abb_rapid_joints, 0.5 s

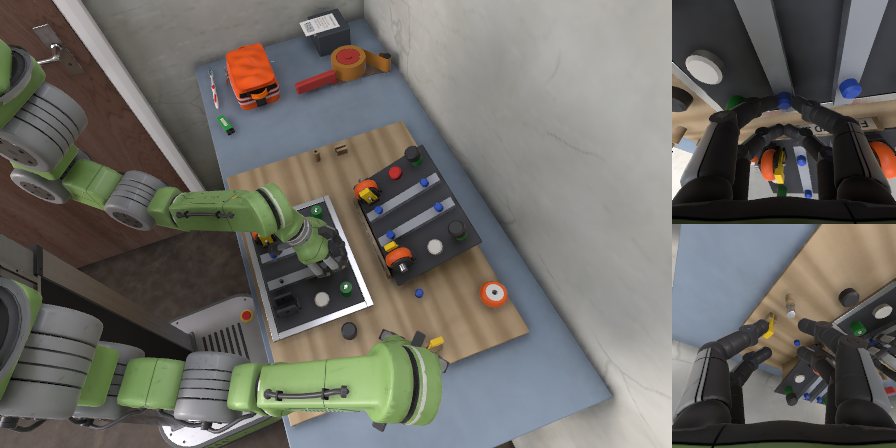R joints 25 -9 82 54 91 -162 -72, 515 -321 158, 24 20 -95, -64 77 0, 32, tips 19 -24 146, 18 24 147, -18 23 146, -18 -23 147. L joints -37 -32 90 52 26 -106 -38, 477 -56 64, 39 -12 -91, 29 96 0, 12, tips 18 14 146, 18 -14 146, -18 -6 143, -18 6 144. Torso joints 619. Base. Camera 403 -411 856, 12 48 -87, 93 -37 -8
T_ROB_R: MoveAbsJ [24.8,-8.9,81.8,53.8,90.5,-161.6,-72.4], vmax, fine, tool0;
T_ROB_R: g_MoveTo 31.5;
T_ROB_R: Set_thumb [18.5,-24.0,146.3];
T_ROB_R: Set_index [18.4,23.6,146.9];
T_ROB_R: Set_middle [-18.4,23.3,146.3];
T_ROB_R: Set_ring [-18.4,-23.4,146.9];
T_ROB_L: MoveAbsJ [-36.8,-31.5,89.5,52.2,25.7,-105.9,-38.1], vmax, fine, tool0;
T_ROB_L: g_MoveTo 12.1;
T_ROB_L: Set_thumb [18.4,14.3,146.2];
T_ROB_L: Set_index [18.4,-13.8,145.5];
T_ROB_L: Set_middle [-18.4,-5.6,143.5];
T_ROB_L: Set_ring [-18.4,6.4,143.6];
Set_torso [619.4];
Set_base [0.0,0.0,0.0];

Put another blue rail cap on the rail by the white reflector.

T_ROB_R: MoveAbsJ [24.8,-8.9,81.8,53.9,90.5,-161.7,-72.4], vmax, fine, tool0;
T_ROB_R: g_MoveTo 31.9;
T_ROB_R: Set_thumb [18.5,-24.3,147.1];
T_ROB_R: Set_index [18.4,23.5,147.0];
T_ROB_R: Set_middle [-18.4,23.4,146.3];
T_ROB_R: Set_ring [-18.4,-23.5,147.0];
T_ROB_L: MoveAbsJ [-36.8,-31.6,89.4,52.3,25.5,-105.6,-38.2], vmax, fine, tool0;
T_ROB_L: g_MoveTo 19.6;
T_ROB_L: Set_thumb [18.4,18.9,146.5];
T_ROB_L: Set_index [18.4,-17.8,146.0];
T_ROB_L: Set_middle [-18.4,-10.2,143.9];
T_ROB_L: Set_ring [-18.4,10.9,143.9];
Set_base [0.1,0.0,0.0];
